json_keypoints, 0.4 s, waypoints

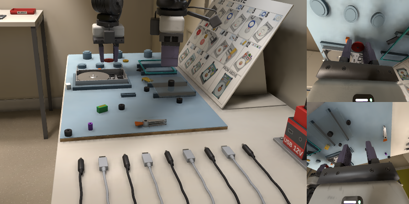R 175 -108 136, 0 0 -100, 0 -100 0, 41. L -10 148 60, 0 0 -100, 97 23 0, 32. Base. Camera 144 -859 347, 0 92 -40, 100 2 3
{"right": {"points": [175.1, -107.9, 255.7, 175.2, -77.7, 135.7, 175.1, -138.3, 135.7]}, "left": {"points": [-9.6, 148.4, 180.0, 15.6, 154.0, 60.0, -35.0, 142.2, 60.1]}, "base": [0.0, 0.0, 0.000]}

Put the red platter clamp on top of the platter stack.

{"right": {"points": [175.1, -107.7, 255.6, 175.2, -77.4, 135.6, 175.1, -138.1, 135.6]}, "left": {"points": [-36.8, 63.1, 179.6, -26.9, 65.2, 59.6, -46.7, 60.6, 59.6]}, "base": [0.1, -0.1, 0.000]}
